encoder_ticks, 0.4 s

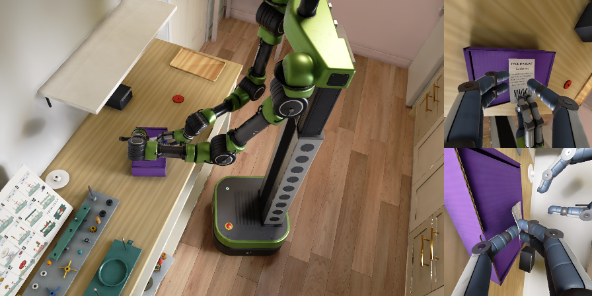R joints -41 2 93 -17 -76 41, 554 41 974, 91 1 -42, 42 1 91, 0, tips 0 -6 145, 12 7 147, -12 8 146. L joints 2 25 71 64 -93 93, 633 83 1016, 5 -41 -91, -1 -91 41, 30, tips 0 24 145, 12 -23 147, -12 -23 147. Torso joints 771. Base. Camera 420 1127 2434, -9 -59 -80, -100 3 9
1581,2071,3110,1858,1181,2520,0,0,-6,145,12,7,147,-12,8,146,2068,2337,2858,2777,995,3103,30,0,24,145,12,-23,147,-12,-23,147,771,0,0,2048

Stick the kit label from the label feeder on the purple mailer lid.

1610,2108,3083,1933,1101,2474,0,0,3,142,12,-4,142,-12,0,142,2068,2337,2858,2778,994,3103,30,0,24,145,12,-23,147,-12,-23,147,771,0,0,2048
